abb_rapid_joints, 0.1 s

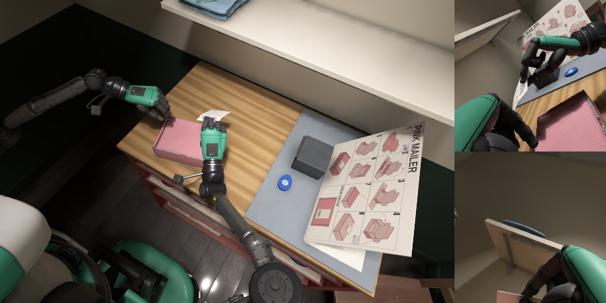R joints 111 48 -126 110 -59 -57 150, 619 -66 1043, 82 49 -28, 24 13 96, 0, tips 16 43 123, 17 53 125, 6 45 63, -10 43 56, -22 42 51. L joints 76 50 -57 95 106 -51 -33, 577 82 1010, 17 -38 -91, -37 83 -41, 0, tips 15 -36 124, 16 -58 125, 6 -44 74, -10 -41 66, -22 -39 59. Torso joints 210. Base. Camera 233 -308 1640, 46 19 -87, 48 -88 6
T_ROB_R: MoveAbsJ [111.3,48.1,-126.2,109.7,-58.9,-56.6,150.1], vmax, fine, tool0;
T_ROB_R: g_MoveTo 0.0;
T_ROB_R: Set_thumb [16.0,42.9,122.9];
T_ROB_R: Set_index [17.5,53.2,124.6];
T_ROB_R: Set_middle [6.3,44.7,62.9];
T_ROB_R: Set_ring [-10.0,43.2,56.0];
T_ROB_R: Set_little [-22.0,42.1,50.6];
T_ROB_L: MoveAbsJ [76.4,49.7,-56.7,95.5,106.1,-51.4,-33.1], vmax, fine, tool0;
T_ROB_L: g_MoveTo 0.2;
T_ROB_L: Set_thumb [15.0,-35.6,123.9];
T_ROB_L: Set_index [16.0,-58.0,125.4];
T_ROB_L: Set_middle [6.5,-43.6,74.4];
T_ROB_L: Set_ring [-10.0,-40.6,66.1];
T_ROB_L: Set_little [-21.5,-39.4,59.3];
Set_torso [210.5];
Set_base [0.0,0.0,0.0];

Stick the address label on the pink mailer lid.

T_ROB_R: MoveAbsJ [110.0,48.7,-126.9,110.1,-71.1,-54.5,159.8], vmax, fine, tool0;
T_ROB_R: Set_thumb [18.0,52.1,119.3];
T_ROB_R: Set_index [18.9,41.9,119.9];
T_ROB_R: Set_middle [6.3,44.2,63.1];
T_ROB_R: Set_ring [-10.3,42.6,55.8];
T_ROB_R: Set_little [-21.2,41.3,51.2];
T_ROB_L: g_MoveTo 0.6;
T_ROB_L: Set_thumb [14.8,-35.4,124.0];
T_ROB_L: Set_index [15.9,-58.4,125.5];
T_ROB_L: Set_middle [5.9,-43.4,74.1];
T_ROB_L: Set_ring [-9.8,-40.2,65.8];
T_ROB_L: Set_little [-20.6,-39.0,59.7];
